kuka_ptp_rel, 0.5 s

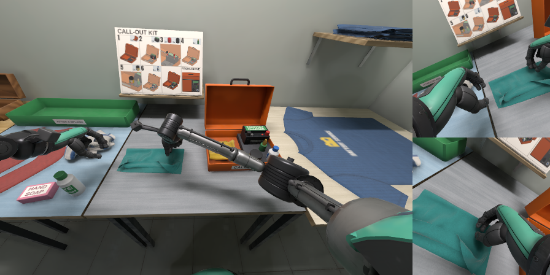R joints 61 17 -59 90 25 -85 73, 588 4 837, -4 19 -98, 97 -23 -9, 7, tips 15 36 124, 23 59 125, 6 57 125, -10 40 66, -22 39 59. L joints 42 61 -33 107 68 -51 23, 578 227 909, 9 -34 -94, -96 20 -17, 26, tips 15 -26 124, 23 -67 125, 6 -68 125, -10 -40 66, -22 -39 60. Torso joints 221. Base. Head -16 33. Camera 165 -24 1278, 71 -23 -66, -27 -96 4

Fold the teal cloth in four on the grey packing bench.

R: PTP_REL {A1 -0.64, A2 -3.66, A3 -3.34, A4 -0.96, A5 -2.55, A6 -0.34, A7 3.81}
R: GRIP(0.0)
R: SET_thumb({thumb_x 0.7, thumb_y 7.7, thumb_z -2.1})
R: SET_index({index_x -0.4, index_y -2.6, index_z -0.8})
R: SET_middle({middle_x 0.0, middle_y -4.3, middle_z -1.7})
R: SET_ring({ring_x 0.1, ring_y -0.2, ring_z -1.7})
R: SET_little({little_x 0.3, little_y 0.1, little_z -1.0})
L: PTP_REL {A1 0.58, A2 0.38, A3 0.47, A4 -0.35, A5 1.20, A6 -0.61, A7 -0.76}
L: GRIP(26.0)
